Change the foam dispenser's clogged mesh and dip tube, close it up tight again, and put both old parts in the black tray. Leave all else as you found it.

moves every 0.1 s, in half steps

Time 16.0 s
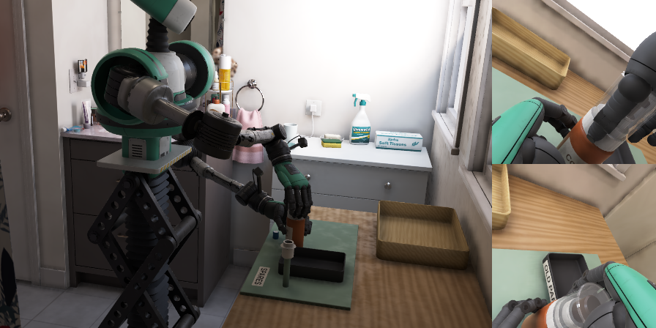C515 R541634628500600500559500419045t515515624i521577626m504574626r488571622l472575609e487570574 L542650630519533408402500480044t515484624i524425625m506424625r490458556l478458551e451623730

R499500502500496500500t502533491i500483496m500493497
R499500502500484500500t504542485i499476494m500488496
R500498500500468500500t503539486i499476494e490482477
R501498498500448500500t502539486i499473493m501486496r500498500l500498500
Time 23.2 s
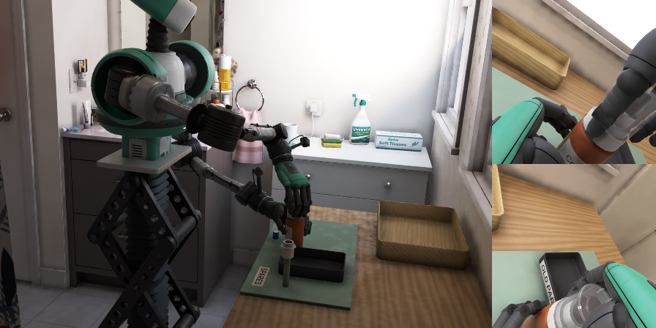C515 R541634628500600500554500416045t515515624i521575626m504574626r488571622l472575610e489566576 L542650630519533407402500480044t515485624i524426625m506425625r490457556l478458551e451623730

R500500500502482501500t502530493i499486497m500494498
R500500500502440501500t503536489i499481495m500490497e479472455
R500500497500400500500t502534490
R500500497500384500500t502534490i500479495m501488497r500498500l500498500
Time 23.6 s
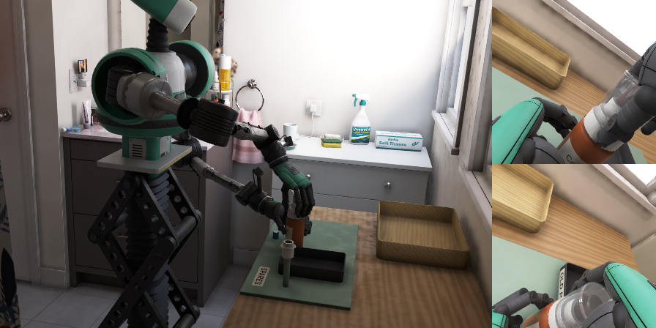C515 R541634628500600500589500454041t516519624i521575625m504574625r488570622l472571610e485562568 L542650630519533407402500480044t515485624i524425625m506425625r490457556l478458551e451623730

R498500499500380500500e442462426
R498500499500380500500
R498500499502388501500e460454458
R498500499503412500500e481448479
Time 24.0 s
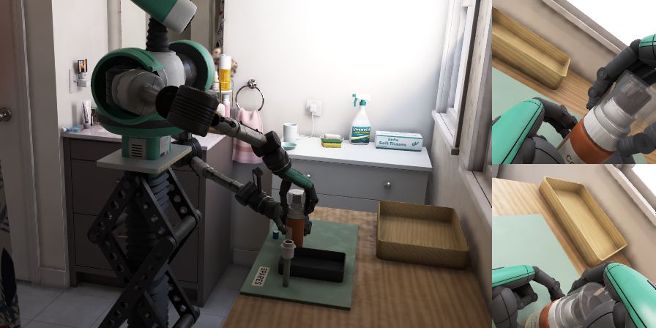C515 R541634628499600499594501535040t516519624i522575626m504575625r488568622l472570610e475553555 L542650630519533407402500480044t515485624i524426625m506425625r490457556l478458551e451622730

R498500499503434500500
R500500500502444501500 Lt503456485i497523494m500520494
R501500498502446501500
R502500497500448500500
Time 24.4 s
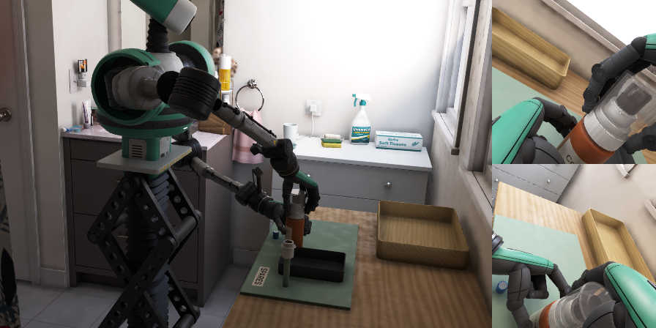C515 R541634628500600500571500571040t516519624i522575626m504575625r488568622l472570610e475544556 L542650630519533407402500480045t515485624i523425625m507425625r490457556l478458551e451623730

R503500500500450500500e497530495
R500500500500452500500e487564484
R500500497500450500500e489570491
R501500498500446500500e498570503
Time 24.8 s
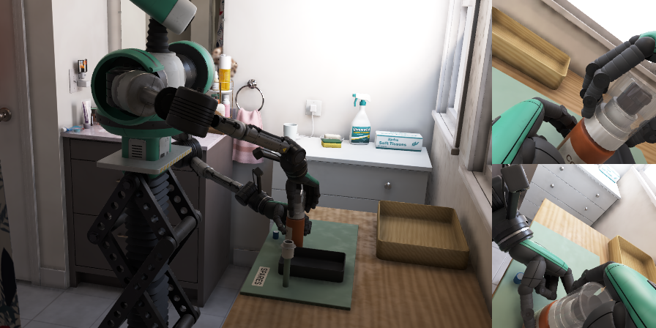C515 R541633628500600499540501591040t516519624i522575626m504575625r488568622l472570610e474554555 L542650630519533408402500480045t515485624i523425625m507425625r490457556l478458551e451623730

R502500501500426500500e511576522
R500500500500404500500
R500500500500390500500
R502500501500382500500
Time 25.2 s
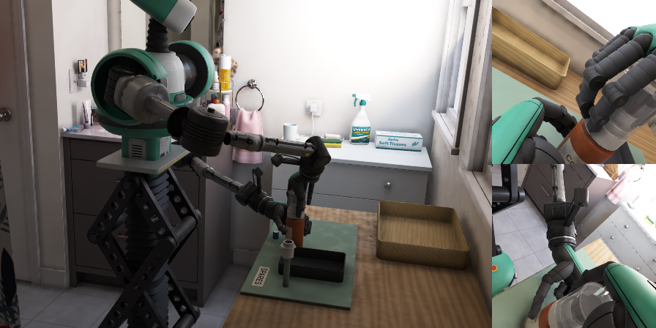C515 R541633628500600500470500595040t516519624i522575626m504575625r488568622l472570610e481566563 L542650630519533408402500480045t515485624i523425625m507425625r490457556l478458551e451623730

R502500501500380500500e569504600
R500500500499380502500e565488608
R500500500497380500500
R500500500498384499500e541484596
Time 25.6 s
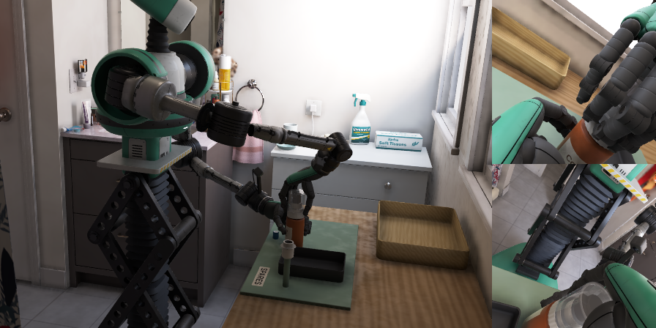C515 R541633628500600501407499537040t516519624i522575626m504575625r488568622l472570610e494566585 L542650630519533407402500480045t515485624i523425625m507425625r490457556l478458551e451623730

R500500500497420500500
R501500498497466500500
R500500497
hold
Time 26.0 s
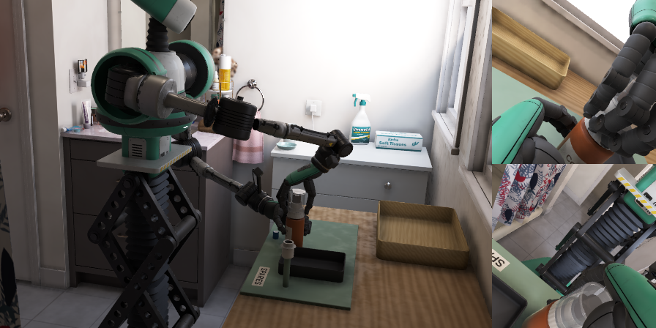C515 R541633628500600501401500513040t516519624i522575626m504575626r488568622l472570610e497564593 L542650630519533407402500480045t515485624i523425625m507425625r490457556l478458551e451622729

Rt502529492i498482496m500489497
Rt501513498i499492499m500495499
Rt500499500i501500500m500501500
R500500500500502500500t500499500i501501500r500501500l500501500
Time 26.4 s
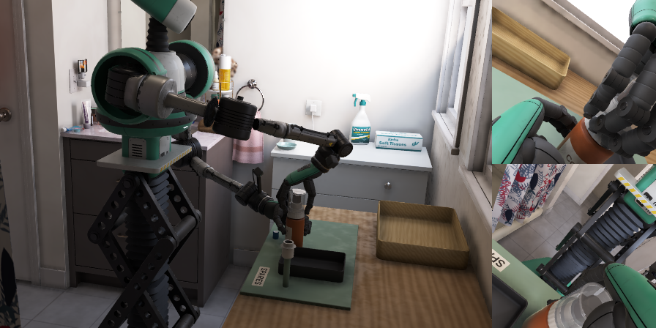C515 R541633628500600500401500513044t516517624i522576626m504576626r488568622l472570610e497564593 L542650630519533407402500480045t515485624i523425625m507425625r490457556l478458551e451622730

Rt500499500i500502500m500502500r500503500l500503500
R501500498500506500500t500499500i500502500m500502500r500504500l500504500
R501500498500514500500t500496500i500504500m500504500r500506500l500506500
R500500500500548500500t500492500i500507500m500508500r500513500l500513500
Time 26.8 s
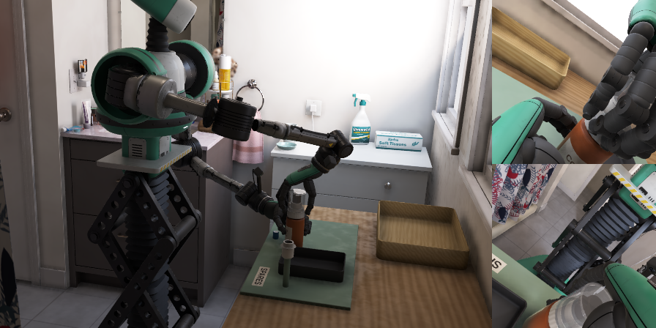C515 R541633628500600500403500522050t515514624i522579626m504579626r488573622l472575610e496564592 L542650630519533407402500480045t515485624i523425625m507425625r490457556l478458551e451622730

R500500500500590500500t500494500i499505500m500505500e475506429
R500500497500612500500t500497500
R500500497500618500500i499500500e446504394
R500500500500620500500t500501500
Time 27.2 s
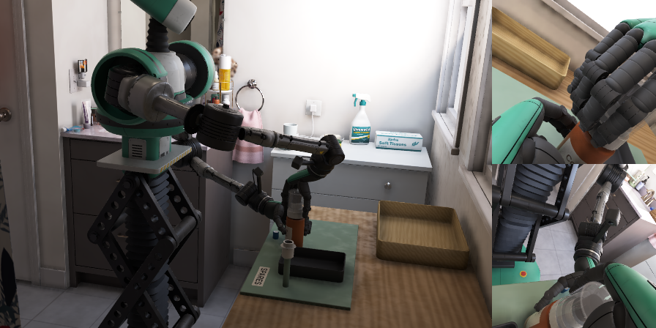C515 R541634627500600499450501587058t515510624i521583626m504583626r488583622l472585610e488565574 L542650630519533407402500480044t515485624i523425625m507425625r490457556l478458551e451623730

R500498500501620498500e432488403
R500496500501612498500
R500496500503604500500e446468439
R499498502503592500500
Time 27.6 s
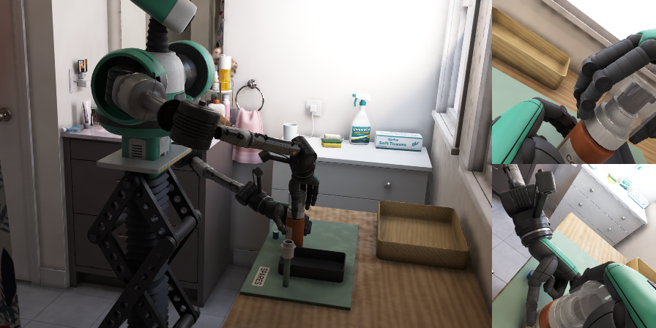C515 R541633627499600499528501596057t515511624i521583626m504583626r488583622l472585610e476561557 L542650630519533408402500480045t515485624i523425625m507425625r490457556l478458551e451623730

R499498502501574498500e477456474
R499502502501562498500
R500500500501558498500e500458497
R499500502500558500500
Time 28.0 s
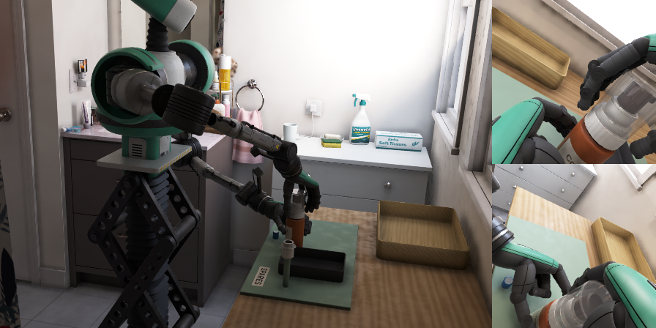C515 R541634628500600500569500573057t515511624i521583626m504583626r488583622l472585610e473552553 L542650630519533407402500480045t515485624i523425625m507425625r490457556l478458551e451622730

R499498502500560500500
R499500502500564500500
R502500501500568500500e503526502
R503500500500582500500
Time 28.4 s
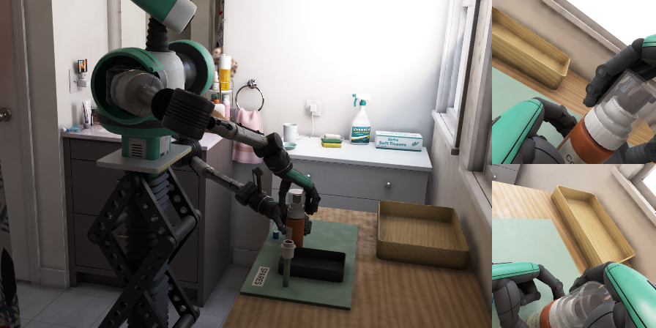C515 R541634628499600500595501531057t515511624i521583626m504583626r488583622l472585610e472555553 L542651630519533407402500480044t515485624i523425625m507425625r490457556l478458551e451622730

R503500500500602500500e534536535
R504496501498614499500
R503498502498618499500e559536570
R502500501499620502500
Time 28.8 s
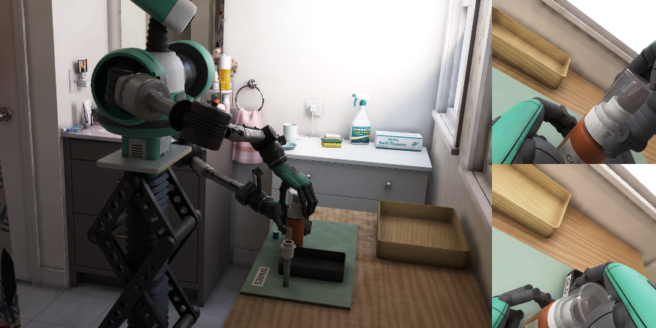C515 R541633628500600501586500450057t515511624i521583626m504583626r488583622l472585610e481563563 L542650630519533407402500480045t515485624i523425625m507425625r490457556l478458551e451623730

R500500500499618502500e553540588
R499500502497582500500
R499500502497536500500
hold
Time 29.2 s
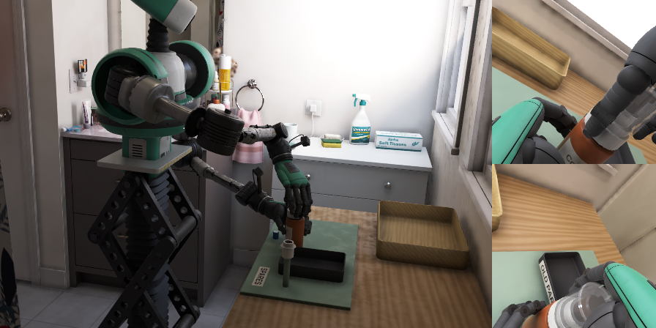C515 R541633628501600500552500415057t515511624i521583626m504583626r488583622l472585610e488569576 L542650630519533407402500480045t515485624i523425625m507425625r490457556l478458551e451623730

hold
Rt500501500m500498500r500499500
Rt500505500i500496500m500495500r500495500l501496500
R500500500500498500500m500494500
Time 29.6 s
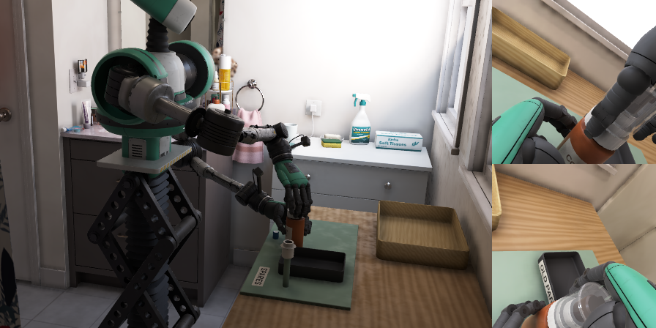C515 R541633628500600500553500415052t515513625i521581626m504580626r488580622l473583610e489569576 L542650630519533407402500480045t515485624i523425625m507425625r490457556l478458551e451623730

R501500498500496500500t500505500i500496500m500494500r500495500
R501500498t500504500i500495500m500494500r500495500l500497500
Rt500504500i500495500m500494500r500495500
R500500500500498500500t500499500i500494500m500494500r500495500l500497500
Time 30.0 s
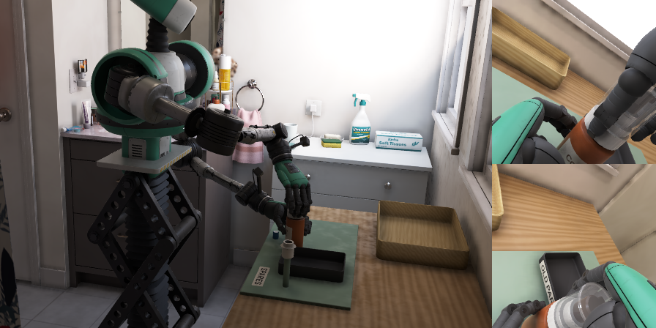C515 R541633628500600500554500416044t515516625i521576626m504574626r488574622l473579610e488568575 L542650630519533407402500480045t515485624i523425625m507425625r490457556l478458551e451623730

R500500500500490500500t499500500i500499500m500499500r500494500l500497500
R500500500502450501500t500514498i500493499m500496499r500495500l500492500
R500500500502406501500t502529493i500487497m500494497e464464433
R498500499500384500500t503537488i499481495m500490496
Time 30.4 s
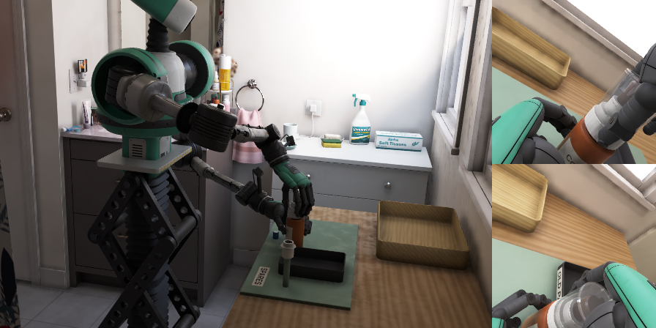C515 R541634628500600500587500450040t515519624i521575626m504573626r488569622l473572610e485565568 L542650630519533407402500480045t515485624i523425625m507425625r490457556l478458551e451623730

R498498499500380500500t503535489i499481495e443460424
R500498500502380501500t503534489i499478494m501487496r500498500l500497500
R499498502502386501500e454456451
R500498500503406500500t502533489e479452478 Lt504456485m499521493
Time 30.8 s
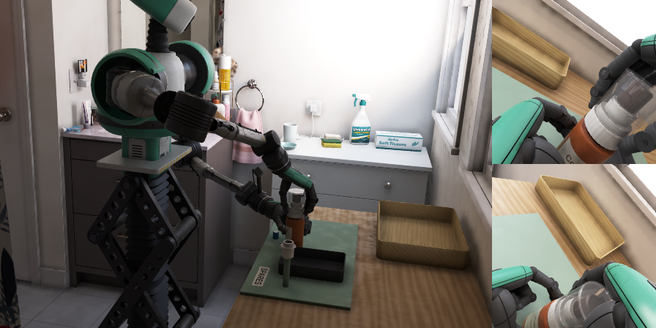C515 R541633628499600499594501533039t516520624i521576626m504573625r488567622l473569610e474556555 L542650630519533407402500480045t515485624i523425625m507425625r490457556l478458551e451623730

R500500500503428500500
R500500500502438501500
R498500499502442501500
R501500498500444500500
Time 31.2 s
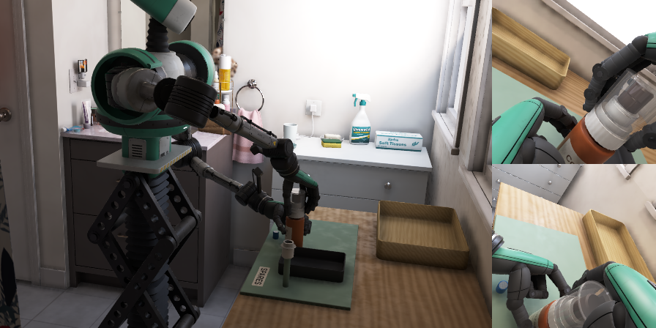C515 R541633628500600500570500572039t515520624i521576626m504574625r488567622l473568610e474548554 L542650630519533407402500480045t515485624i523426625m507425625r490457556l478458551e451623730

R501500498500444500500e502522501
R502498501500444500500e495554496
R500498500500444500500e496568502
R500498500500428500500e505578517
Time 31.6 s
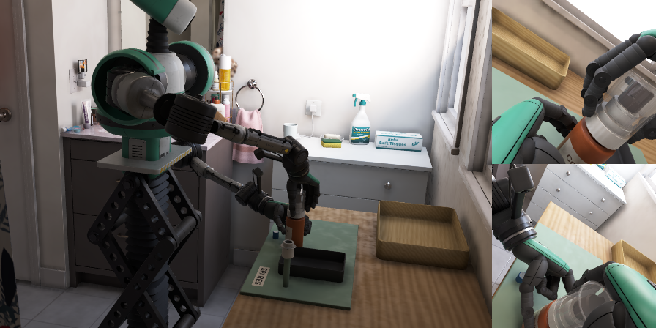C515 R541633628500600499534501594039t515520624i521576625m504573625r488567622l473568610e474557555 L542650630519533408402500480045t516485624i523425625m507425625r490457556l478458551e451623730

R500498500500406500500
R500500500500392500500
R499500502500384500500
R499500502500382500500e569502593
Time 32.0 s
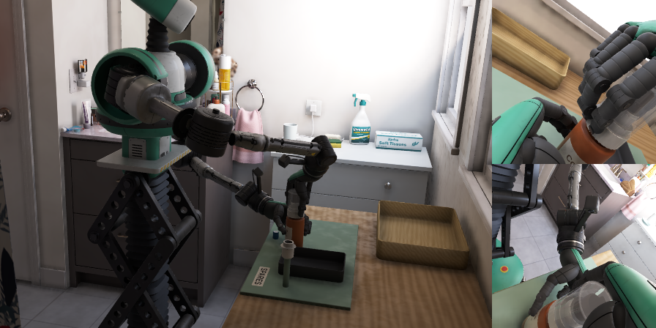C515 R541633628500600500455500589040t515520624i521575625m504573625r488567622l473568610e483567567 L542651630519533408402500480045t516485624i523426625m507425625r490457556l478458551e451622729

R499498502500380500500
R498498499497380500500e559482606
R498498499497380500500
R500498497497406500500
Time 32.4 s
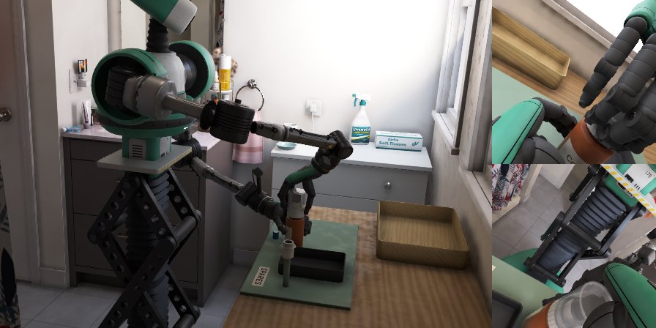C515 R541633628500600501403500524040t515520624i521575625m504573625r488567622l473568610e495565588 L542651630519533407402500480044t516485624i523426625m507425625r490457556l478458551e451623730

R500498497497454500500
hold
hold
hold
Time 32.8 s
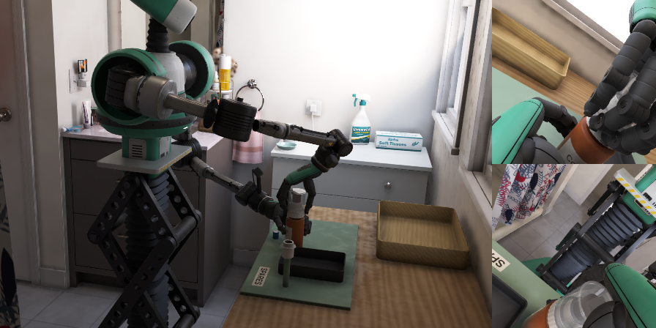C515 R541633628500600500401500513040t515520624i521575625m504573625r488567622l473568610e496564592 L542650630519533408402500480045t516485624i524426625m507425625r490457556l478458551e451623730

Rt502518496i500489498m500493498
Rt501500500i500499500m500499500
R501498498500502500500t500499500i500501500m500501500r500501500l500501500
R500498497500504500500t500499500i500502500m500502500r500502500l500502500
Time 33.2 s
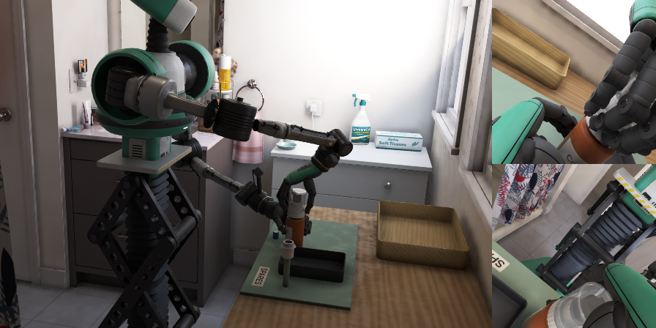C515 R541633628500600500401500514044t515517624i521577626m503574626r488567622l473569610e496564592 L542650630519533407402500480045t516485624i524425625m507425625r490457556l478458551e451623730

R500500497500508500500t500499500i500502500m500502500r500503500l500503500
R500500500500518500500t500498500i500503500m500503500r500504500l500504500e497496490
R500500500500556500500t501492500i500508500m501508500r500513500l500512500
R500500500500596500500i500506500r500514500l500514500e471504424
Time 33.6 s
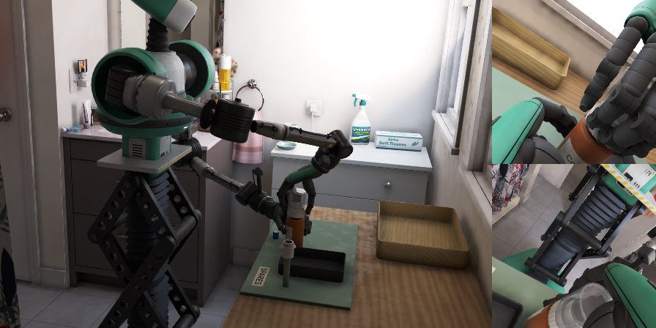C515 R541633628500600500409500542054t515512624i521582626m504580626r488576622l472578610e495564588 L542651630519533407402500480044t516485624i523425625m507425625r490457556l478458551e451622730

R500502497500614500500t500496500i500503500
R500500497500618500500i500499500m500501500l500505499
R500498500501618498500t500501500e434498397
R500498500501618498500
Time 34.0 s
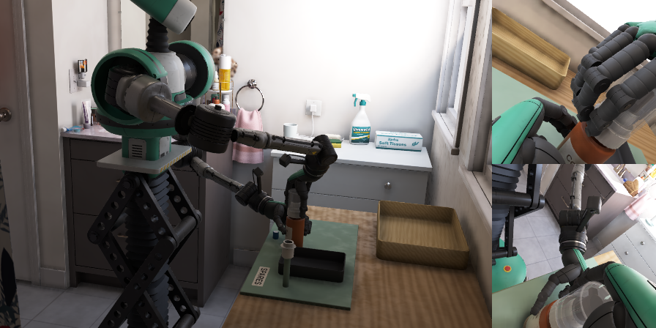C515 R541633627500600498474502597058t515510624i521583626m504583626r488584622l472585609e484565567 L542651630519533408402500480044t516485624i524425625m507425625r490457556l478458551e451623730

R499498502503610500500e436480423
R499498502503602500500e449462442
R500498500501590498500
R499500502501572498500e480456477
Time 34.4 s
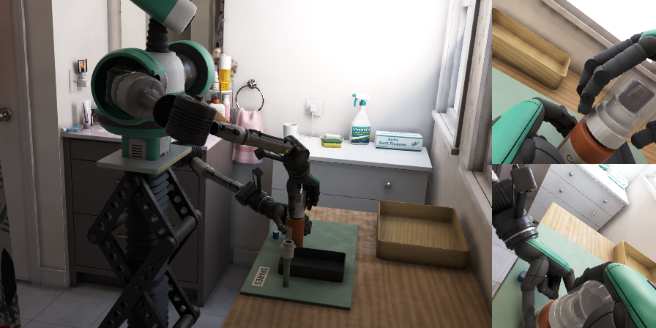C515 R541633627499600499544501590057t515510624i521583626m504583626r488584622l472586609e474558555 L542651630519533408402500480044t516485624i523425625m507425625r490457556l478458551e451623730

R499498502501562498500
R500500500500560500500e497460495
R499500502500560500500
R498500503500562500500
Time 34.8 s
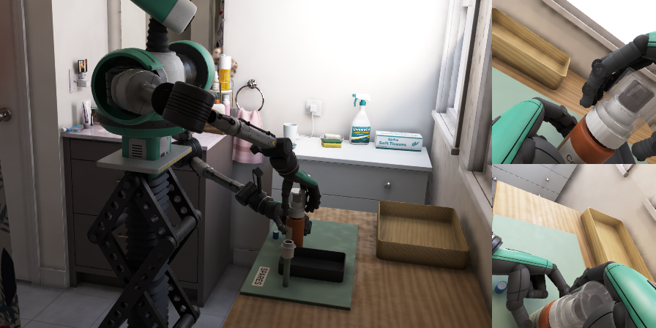C515 R541633628499600499579501562057t515510624i521583626m504583626r488584622l472586609e473551553 L542651630519533408402500480044t516485624i523425625m507425625r490457556l478458551e451623730

R500500500500564500500
R503498500501570498500e505528507
R504498501500588500500
R503498502500606500500e539536538
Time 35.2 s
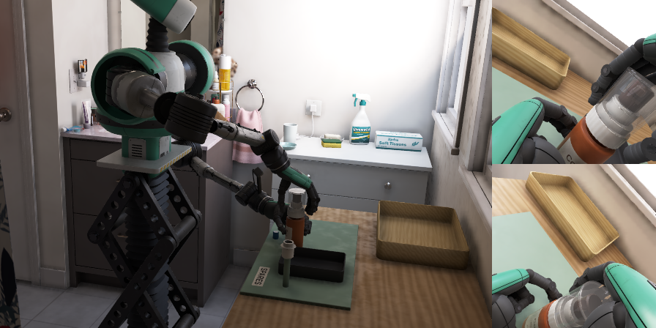C515 R541633628499600500600501507057t515510624i521583626m504583626r488584622l472586609e474557555 L542651630519533408402500480044t516485624i523425625m507425625r490457556l478458551e451622730

R502500501498616499500
R502500501498620499500e561536574
R503500500497620500500
R502500501499610502500e548534581
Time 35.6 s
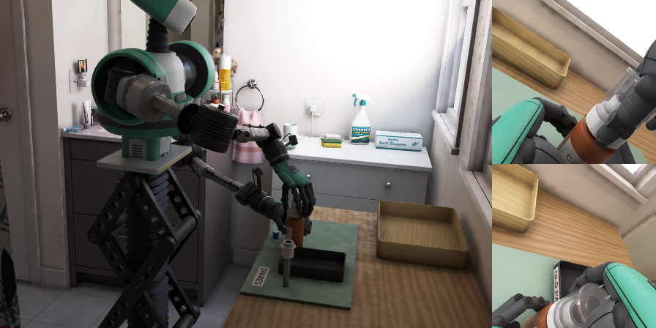C515 R542633628501600501569500428057t515510624i521583626m504583626r488584622l472586609e485565569 L542651630519533408402500480044t516485624i523425625m507425625r490457556l478458551e451623730

R499500502499568502500
R497500500499526502500
hold
hold
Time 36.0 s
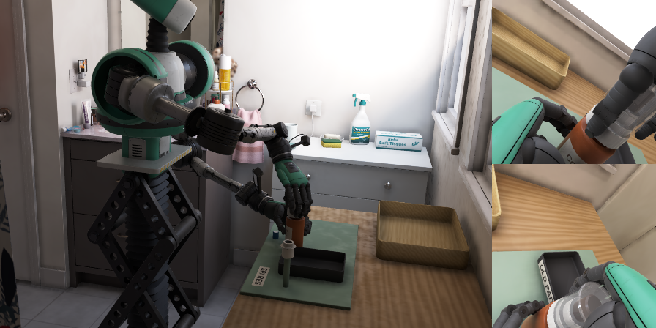C515 R541633628500600500552500415057t515510624i521583626m504583626r488584622l472586609e489568575 L542651630519533408402500480044t516485624i524425625m507425625r490457556l478458551e451623730

R502500501499498502500t500503500i500497500m500497500r500497500l500496500
R502500501t500505500i500495500m500495500r500495500l500494500
R500500500500498500500t500505500m500494500l500494500
Rt500505500i500495500m500494500r500495500l500494500
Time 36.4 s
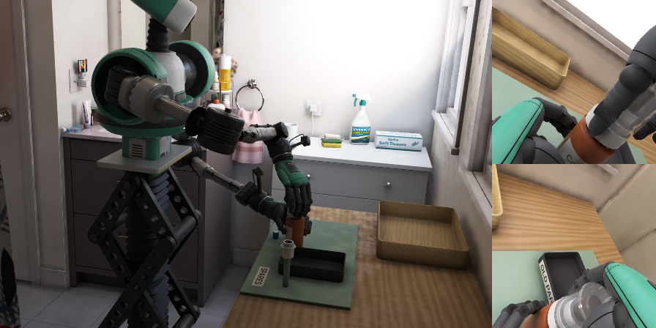C515 R541633628500600500554500416048t515515624i521578626m504578626r488579622l472579609e489568576 L542651630519533408402500480044t516485624i523425625m507425625r490457556l478458551e451623730

R501500498500498500500t500504500i500494500m500494500r500495500l500494500
Rt500504500m500494500r500495500l500494500
R500498500500498500500t500505499i500497499m500498499r500493500
R499500502500490500500t501519496i499491498m500496498
